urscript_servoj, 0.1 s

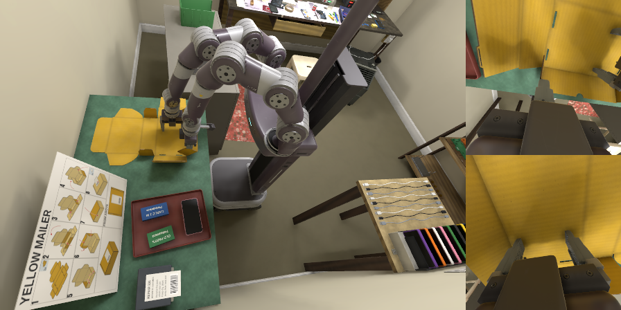R joints -16 60 25 74 0 21 -75, 470 -72 15, 0 0 -100, 100 1 0, 85. L joints -18 38 30 101 -1 12 18, 392 81 96, 1 0 -100, -1 -100 0, 0. Torso joints 777. Base. Camera 429 593 946, -24 -47 -85, -97 11 21
servoj([-0.2753, 1.0533, 0.4320, 1.2932, 0.0041, 0.3626, -1.3101]) # right
rq_move(24) # right
servoj([-0.3146, 0.6567, 0.5166, 1.7553, -0.0167, 0.2028, 0.3219]) # left
rq_move(255) # left
set_torso([0.777])
set_base([0.000, 0.000, 0.0000])

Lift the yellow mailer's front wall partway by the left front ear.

servoj([-0.2750, 1.0674, 0.4392, 1.2885, 0.0038, 0.3420, -1.3058]) # right
rq_move(23) # right
servoj([-0.2968, 0.7474, 0.4746, 1.6410, -0.0079, 0.2723, 0.2958]) # left
set_torso([0.776])
set_base([0.000, 0.000, 0.0005])
